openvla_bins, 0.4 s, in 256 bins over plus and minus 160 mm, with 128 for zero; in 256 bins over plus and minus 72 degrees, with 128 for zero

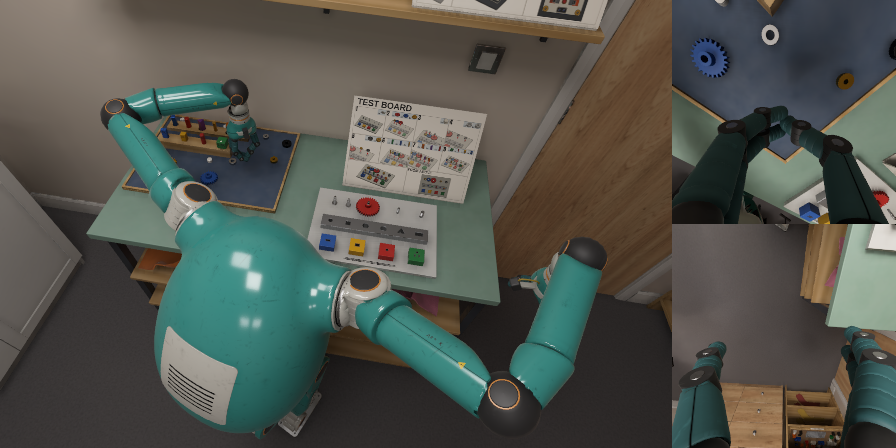R 428 198 893, -5 60 80, 3 -80 60, 126, tips 0 -75 146, 12 74 147, -12 74 147. L -290 -223 1280, -5 59 80, 87 -37 33, 0, tips 0 4 144, 12 -4 146, -12 -5 145. Base. Camera 1824, 5 -60 -80

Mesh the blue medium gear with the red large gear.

128 128 128 128 128 128 255 128 128 128 128 128 128 128 128 128 106 126 128 128 128 128 5 128 143 131 128 115 130 128 115 130 128 128 128
